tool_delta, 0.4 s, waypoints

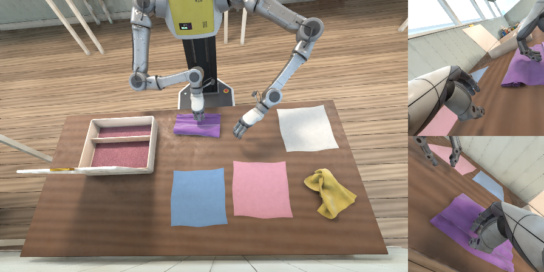R -97 973 611, 0 100 2, -4 2 -100, 16, tips 16 34 134, 25 67 135, 6 67 135, -12 67 131. L 101 932 474, -32 91 -28, 68 42 59, 37, tips 14 -24 134, 25 -77 135, 7 -77 135, -11 -78 132. Base. Camera 999, -8 89 44, 100 9 0

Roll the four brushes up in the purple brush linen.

R503506506500500500499t500500500i499500500m500500500r500500500 L500500501t500500500i500500500m500501500r500501500 B500500500
